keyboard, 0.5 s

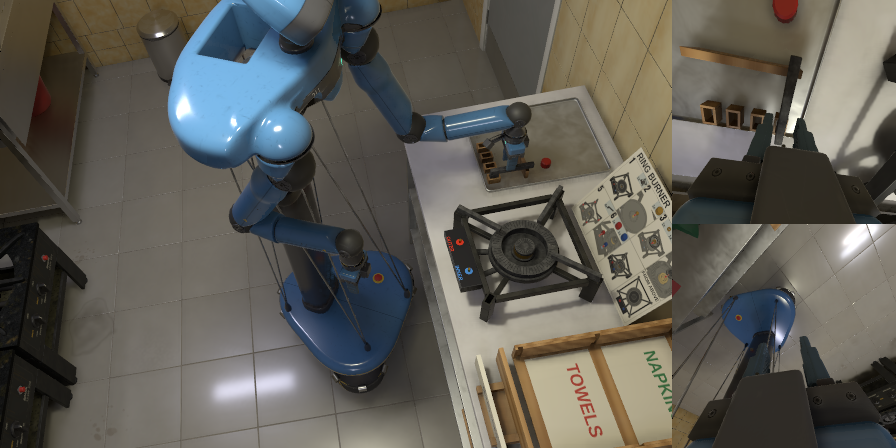R -131 1607 839, 0 100 0, -37 0 -93, 44. L 372 1624 1256, -1 100 0, 13 0 -99, 31. Base. Camera 1716, -10 83 54, 99 12 0

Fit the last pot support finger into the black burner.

L> f6 w1
